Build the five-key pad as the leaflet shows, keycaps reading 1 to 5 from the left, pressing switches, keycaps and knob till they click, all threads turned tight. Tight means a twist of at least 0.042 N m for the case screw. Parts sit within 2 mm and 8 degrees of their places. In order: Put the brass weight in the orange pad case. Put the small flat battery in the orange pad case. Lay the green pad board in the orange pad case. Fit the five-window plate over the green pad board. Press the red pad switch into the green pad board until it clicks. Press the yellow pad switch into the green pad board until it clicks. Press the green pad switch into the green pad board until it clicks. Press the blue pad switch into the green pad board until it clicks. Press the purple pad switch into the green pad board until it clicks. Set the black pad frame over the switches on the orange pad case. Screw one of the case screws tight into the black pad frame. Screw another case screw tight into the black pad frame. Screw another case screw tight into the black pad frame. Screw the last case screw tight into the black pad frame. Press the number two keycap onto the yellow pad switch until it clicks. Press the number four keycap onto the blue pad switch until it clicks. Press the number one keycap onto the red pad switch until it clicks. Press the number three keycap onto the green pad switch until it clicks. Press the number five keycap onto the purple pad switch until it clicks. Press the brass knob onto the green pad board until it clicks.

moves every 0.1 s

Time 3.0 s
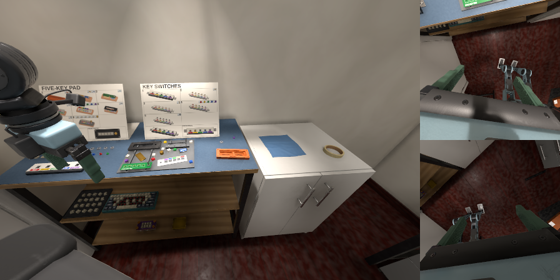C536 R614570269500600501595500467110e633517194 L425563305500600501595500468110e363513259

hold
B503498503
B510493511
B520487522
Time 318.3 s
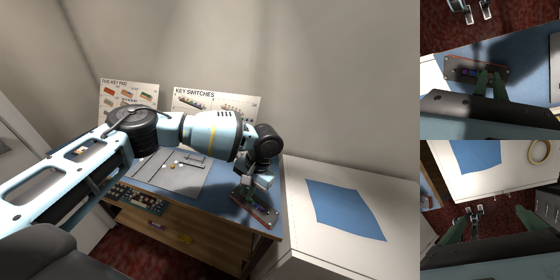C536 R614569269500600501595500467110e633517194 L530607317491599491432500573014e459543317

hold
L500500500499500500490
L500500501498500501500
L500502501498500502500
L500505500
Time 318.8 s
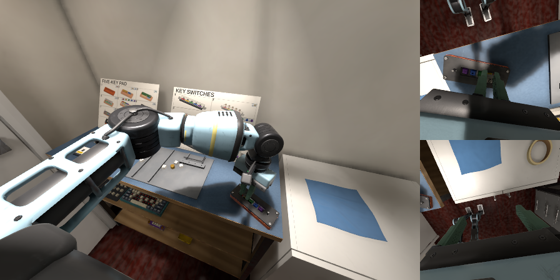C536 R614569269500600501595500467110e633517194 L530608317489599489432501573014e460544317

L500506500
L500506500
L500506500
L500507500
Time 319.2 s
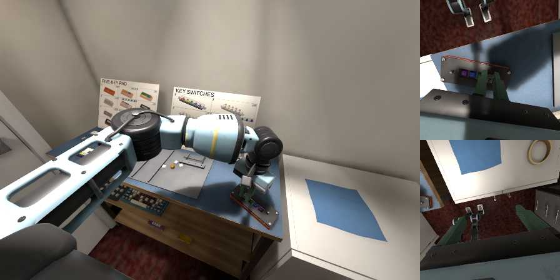C536 R614569269500600501595500467110e633517194 L530610317489599488432501573014e461545317

L500509500
L500512500
L500514500
L500516500
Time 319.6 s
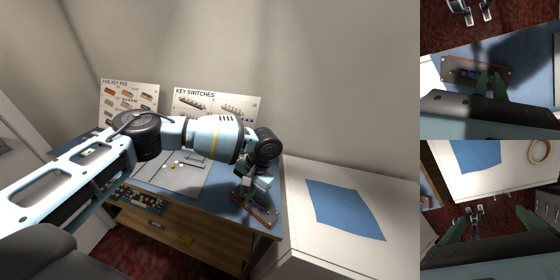C536 R614570269500600501595500467110e634517195 L531611318489599489432501573014e461546317

L500518500
hold
L500515500
L499510500
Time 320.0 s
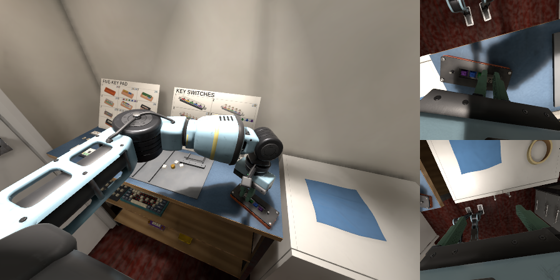C536 R614570269500600501595500467110e634517195 L531610318489599489432501573014e461546317

L500506500
L500503500
L500502500
L500501500
Le500497500
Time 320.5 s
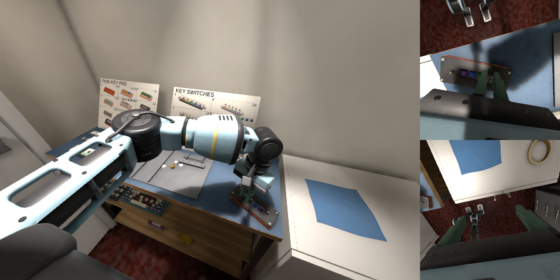C536 R614569269500600501595500467110e633517194 L530610317489599489432501573014e461546317

hold
hold
L500501500500500500510
L500501500500500500508
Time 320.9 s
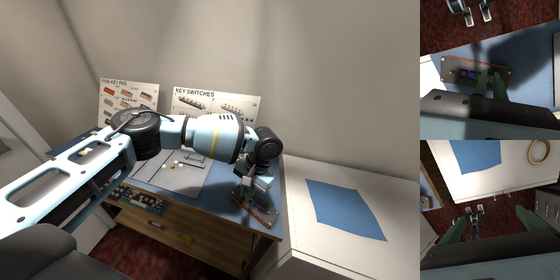C536 R614569269500600501595500467110e633517194 L530610317489599489432501573019e461545317

hold
hold
L500498500
L500494500
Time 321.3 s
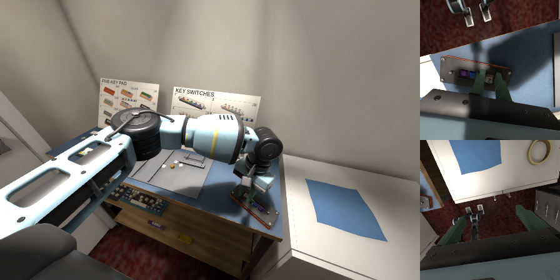C536 R614569269500600501595500467110e633517194 L530610317489599489432501573022e461545317

L492491504500497500500
L479491510501491499500
L466494516501486498500e460493508
L456498520502483498500e451494507
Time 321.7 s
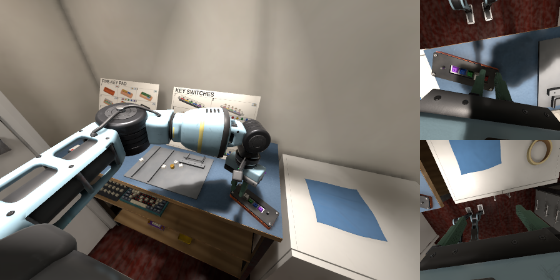C536 R614569269500600501595500467110e633517194 L522606321492599489423501564022e450542319

L452500522503480498500e447496504
L452500522503478498500e446496500
L452500523503477499500
L451500523504477499500
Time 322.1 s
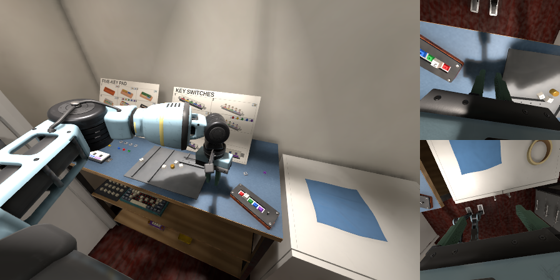C536 R614569269500600501595500467110e633517194 L501606331498600492407501536022e427541320

L451500523504476499500
L451500523504476500500e458499489
L451500523504476501500e461497487
L451500523504475501500e462499485
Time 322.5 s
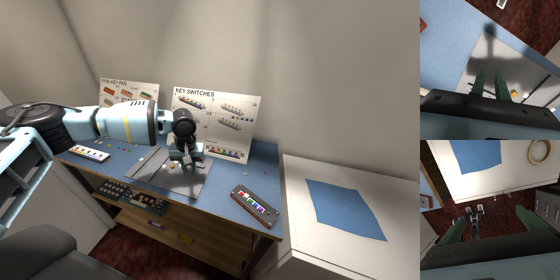C536 R614569269500600501595500467110e633517194 L478606342501600498400501499022e407540315

L451501523504476501500e465500484
L451500523504476501500e469499484
L451500524504476502500e472500484
L449500524504476502500e477502486
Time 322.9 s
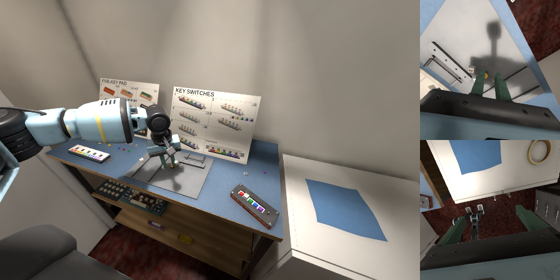C536 R614569269500600501595500467110e633517194 L456606352499600504407501462022e393541308

L449500524504477502500e479502486
L450500523504478503500e482502487
L450500522503479503500e486500489
L450501522503480503500
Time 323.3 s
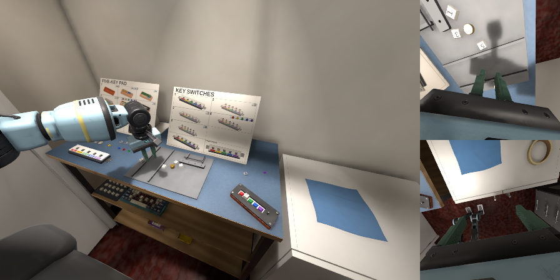C536 R614569269500600501595500467110e633517194 L434606363494599508426501433022e385542303

L458506519502483502500
L473513512501489502500
L486512506501494501500
hold
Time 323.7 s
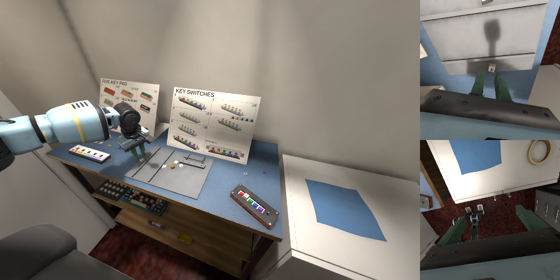C536 R614570269500600501595500467110e633517194 L421611369490599509440501420022e383544301

hold
hold
L500500500
L500501500
L500503500
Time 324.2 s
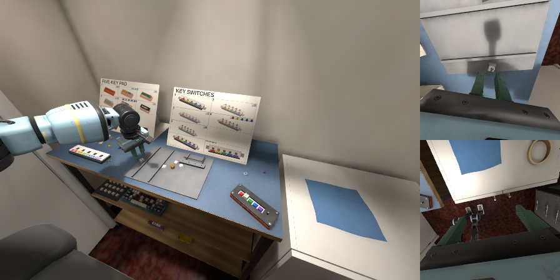C536 R614570269500600501595500467110e633517194 L420611369490599509440501420022e383544301

L500504500500501501500
L500505500
L500505500500500500500
L500505500
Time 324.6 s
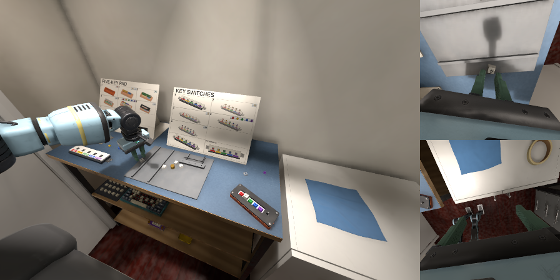C536 R614570269500600501595500467110e633517194 L420613369489599509439501421022e383545302

hold
L501501500
hold
hold
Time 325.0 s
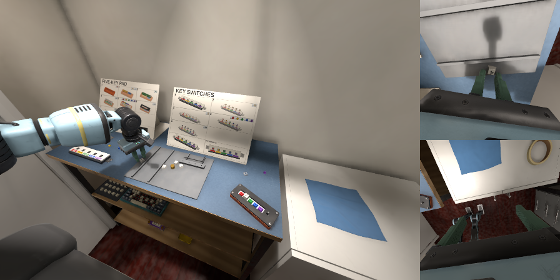C536 R614570269500600501595500467110e633517194 L420614369490599509439501421022e383545302

hold
L500500500500500500496
hold
L500500500500500500496
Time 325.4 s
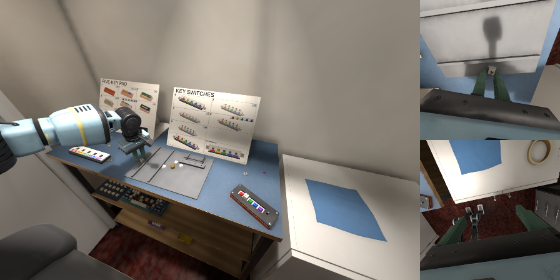C536 R614570269500600501595500467110e633517194 L420614369490599509439501421015e383545302

hold
L500500500500500500496
hold
L500497500500500500496
L499492500
L504485498500503500500
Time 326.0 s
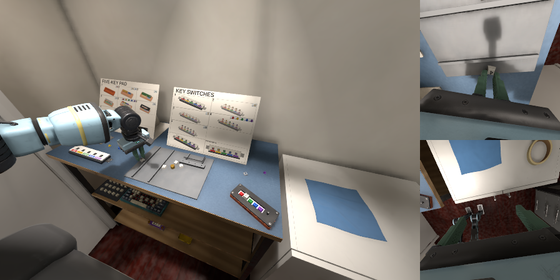C536 R614570269500600501595500467110e633517194 L420612369490599509439501421014e383545301

L513479494500508500500
L526481488500512500500
L540489483500515500500e506493505
L548496479499518500500e513493510
